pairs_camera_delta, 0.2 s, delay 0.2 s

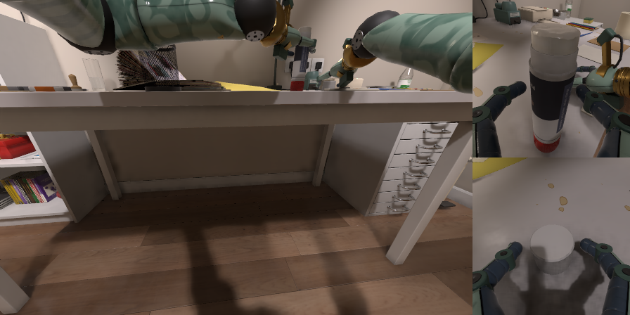R 264 -207 448, 11 3 99, 99 4 -11, 45, tips 0 -28 96, 0 28 97. L 151 -245 366, 71 -12 69, 70 28 -66, 39, tips 0 25 96, 0 -25 96. Head 39 23. Camera 753, 0 -92 -39

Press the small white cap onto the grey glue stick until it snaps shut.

R: position x=+0 y=+0 z=+0 grip=-9 thumb thumb_x=+0 thumb_y=+5 thumb_z=+0 index index_x=+0 index_y=-5 index_z=+0 | L: position x=+0 y=+0 z=+0 rotation rx=+0.3 ry=+0.1 rz=-0.3 grip=-9 thumb thumb_x=+0 thumb_y=-4 thumb_z=+0 index index_x=+0 index_y=+5 index_z=+0
